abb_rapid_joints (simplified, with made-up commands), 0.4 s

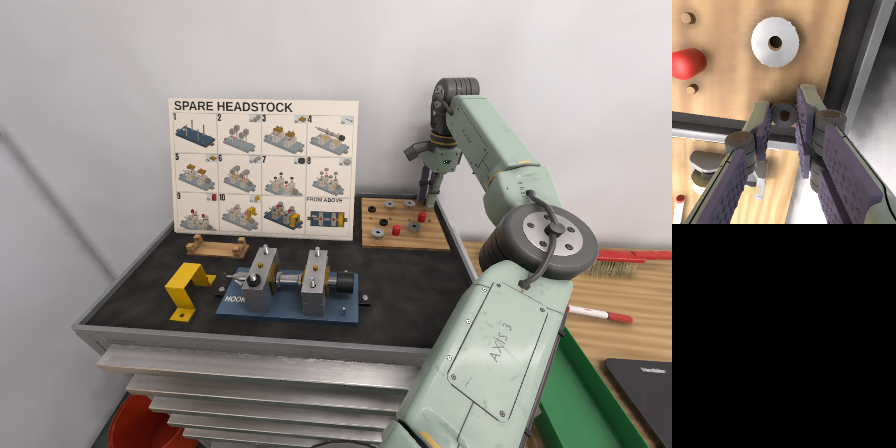R joints 45 106 -80 53 -83 107 -89, 837 -199 991, 0 0 -100, 99 14 0, 19. Torso joints 605. Base. Camera 243 6 1348, 79 5 -61, 7 -100 0
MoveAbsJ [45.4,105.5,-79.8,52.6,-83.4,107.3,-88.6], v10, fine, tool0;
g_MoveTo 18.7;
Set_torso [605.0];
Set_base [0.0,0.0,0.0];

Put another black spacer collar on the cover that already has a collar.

MoveAbsJ [48.1,107.8,-76.8,61.1,-80.0,109.6,-80.9], v150, fine, tool0;
g_MoveTo 10.2;
Set_base [-0.1,0.1,0.0];
